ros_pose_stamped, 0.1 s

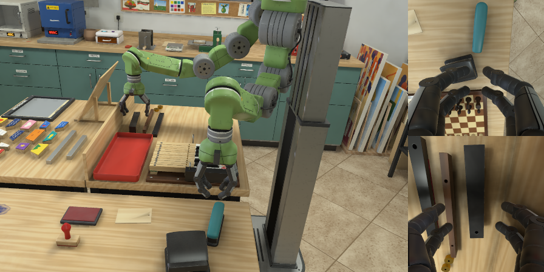R 626 -137 68, 0 -1 -100, 100 8 0, 87, tips 18 -56 147, 18 47 147, -18 40 147, -18 -48 147. L 264 585 172, 0 0 -100, -100 10 0, 18, tips 19 17 147, 18 -17 146, -18 -17 146, -18 17 146. Base. Camera 303 1294 677, 0 -90 -45, -100 -2 6
right_pose: {position: {x: 0.6261, y: -0.1372, z: 0.0680}, orientation: {x: 0.679, y: 0.734, z: -0.001, w: 0.004}}
right_gripper: {position: 0.0867}
right_thumb: {thumb_x: 0.0181, thumb_y: -0.0556, thumb_z: 0.1469}
right_index: {index_x: 0.0184, index_y: 0.0471, index_z: 0.1468}
right_middle: {middle_x: -0.0184, middle_y: 0.0404, middle_z: 0.1471}
right_ring: {ring_x: -0.0184, ring_y: -0.0485, ring_z: 0.1467}
left_pose: {position: {x: 0.2641, y: 0.5849, z: 0.1717}, orientation: {x: 0.672, y: -0.740, z: 0.000, w: 0.001}}
left_gripper: {position: 0.0184}
left_thumb: {thumb_x: 0.0186, thumb_y: 0.0172, thumb_z: 0.1466}
left_index: {index_x: 0.0184, index_y: -0.0172, index_z: 0.1463}
left_middle: {middle_x: -0.0184, middle_y: -0.0174, middle_z: 0.1463}
left_ring: {ring_x: -0.0184, ring_y: 0.0173, ring_z: 0.1461}
base: {forward: 0.0000, left: 0.0000, turn_left: 0.000}

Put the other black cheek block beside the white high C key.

right_pose: {position: {x: 0.6272, y: -0.1376, z: 0.0671}, orientation: {x: 0.678, y: 0.735, z: -0.003, w: 0.000}}
right_gripper: {position: 0.0681}
right_thumb: {thumb_x: 0.0181, thumb_y: -0.0456, thumb_z: 0.1469}
right_index: {index_x: 0.0184, index_y: 0.0351, index_z: 0.1468}
right_middle: {middle_x: -0.0184, middle_y: 0.0284, middle_z: 0.1471}
right_ring: {ring_x: -0.0184, ring_y: -0.0365, ring_z: 0.1468}
left_pose: {position: {x: 0.2646, y: 0.5848, z: 0.1717}, orientation: {x: 0.672, y: -0.740, z: 0.000, w: 0.001}}
left_thumb: {thumb_x: 0.0186, thumb_y: 0.0176, thumb_z: 0.1465}
left_index: {index_x: 0.0184, index_y: -0.0177, index_z: 0.1462}
left_middle: {middle_x: -0.0184, middle_y: -0.0174, middle_z: 0.1462}
left_ring: {ring_x: -0.0184, ring_y: 0.0181, ring_z: 0.1463}
base: {forward: 0.0001, left: 0.0000, turn_left: 0.000}
